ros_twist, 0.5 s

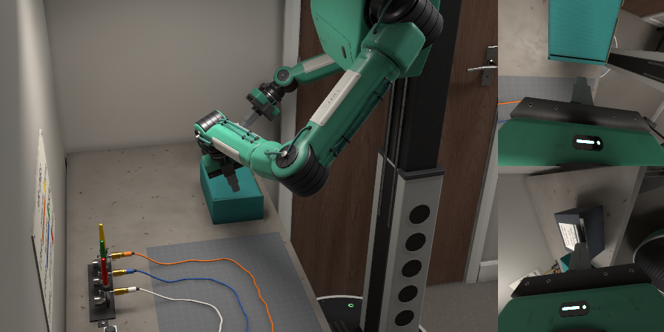R 250 -442 919, 74 12 -66, -65 -10 -75, 0. L 392 -16 958, -31 -11 -94, -95 8 30, 0. Base. Camera 824 1594 1966, -24 -84 -49, -96 28 1

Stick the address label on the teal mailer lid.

right_twist: {linear: {x: 0.013, y: 0.002, z: 0.060}, angular: {x: 0.00, y: 0.00, z: 0.00}}
right_gripper: {position: 0.000}
left_twist: {linear: {x: 0.000, y: -0.001, z: 0.000}, angular: {x: 0.00, y: 0.00, z: 0.00}}
left_gripper: {position: 0.000}
cmd_vel: {linear: {x: 0.000, y: 0.000}, angular: {z: 0.002}}
